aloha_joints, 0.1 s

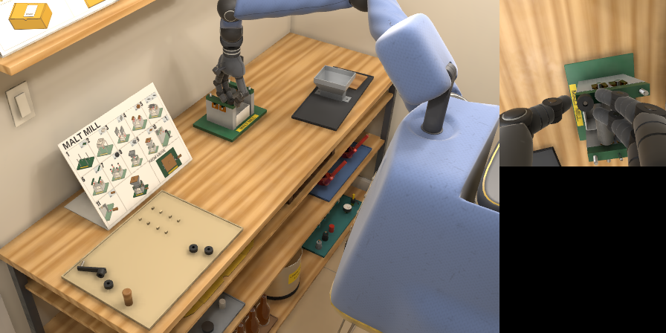R joints 110 48 -120 81 -77 15 136, 857 -489 147, 0 1 -100, 97 -26 0, 33, tips 0 -28 176, 15 28 178, -15 27 178. Torso joints 665. Base. Camera -147 1031 1297, 41 -67 -63, -85 -53 1
[1.919, 0.837, -2.096, 1.417, -1.340, 0.267, 2.380, 0.22, 0.000, -0.028, 0.176, 0.015, 0.028, 0.178, -0.015, 0.027, 0.178, 0.665, 0.000, 0.000, 0.000]

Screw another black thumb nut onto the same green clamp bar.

[1.923, 0.836, -2.093, 1.417, -1.346, 0.269, 2.380, 0.22, 0.000, -0.028, 0.176, 0.015, 0.027, 0.178, -0.015, 0.028, 0.178, 0.665, 0.000, 0.000, 0.000]
